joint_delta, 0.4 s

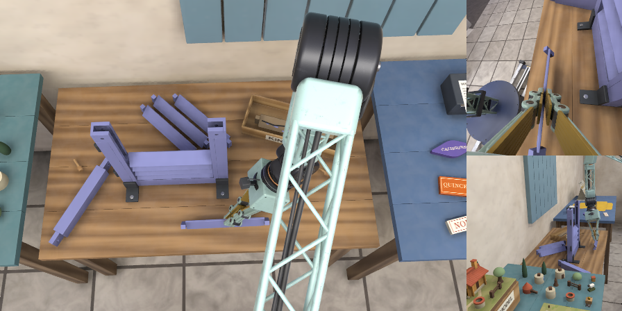R joints 25 61 122 56 31 23, 542 -76 81, -12 53 -84, 95 -18 -25, 5. Torso joints 209. Camera 215 -14 1428, 36 -8 -93, -22 -98 0

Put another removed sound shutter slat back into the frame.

R486401482333602722495
